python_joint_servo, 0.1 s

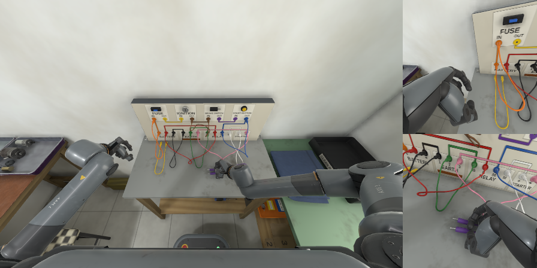R joints 46 57 -101 108 -4 -39 133, 452 -80 2, -8 41 -91, 98 -12 -14, 0, tips 16 36 108, 25 54 107, 6 44 70, -13 40 61. L joints -18 49 -4 131 26 -68 73, 471 328 167, 12 -37 -92, -82 -56 12, 11, tips 17 -27 108, 26 -66 109, 6 -44 75, -13 -40 66. Torso joints 747. Base. Head 0 49. Camera 127 0 699, 66 0 -75, 0 -100 0
right.servo_j([0.798, 1.001, -1.756, 1.892, -0.077, -0.677, 2.317])
right.gripper.move(0.000)
right.move_thumb(0.016, 0.036, 0.108)
right.move_index(0.025, 0.054, 0.107)
right.move_middle(0.006, 0.044, 0.070)
right.move_ring(-0.013, 0.040, 0.061)
left.servo_j([-0.308, 0.851, -0.072, 2.287, 0.456, -1.183, 1.267])
left.gripper.move(0.011)
left.move_thumb(0.017, -0.027, 0.108)
left.move_index(0.026, -0.066, 0.109)
left.move_middle(0.006, -0.044, 0.075)
left.move_ring(-0.013, -0.040, 0.066)
torso.move(0.747)
base.move(0.000, 0.000, 0.000)
head.move(0.002, 0.850)

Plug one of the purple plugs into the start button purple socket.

right.servo_j([0.799, 1.001, -1.759, 1.894, -0.070, -0.677, 2.314])
right.move_thumb(0.019, 0.045, 0.103)
right.move_index(0.024, 0.048, 0.104)
right.move_middle(0.006, 0.044, 0.068)
right.move_ring(-0.013, 0.040, 0.059)
left.servo_j([-0.306, 0.851, -0.073, 2.286, 0.457, -1.184, 1.267])
left.move_index(0.025, -0.066, 0.109)
left.move_ring(-0.014, -0.041, 0.066)
head.move(0.004, 0.851)
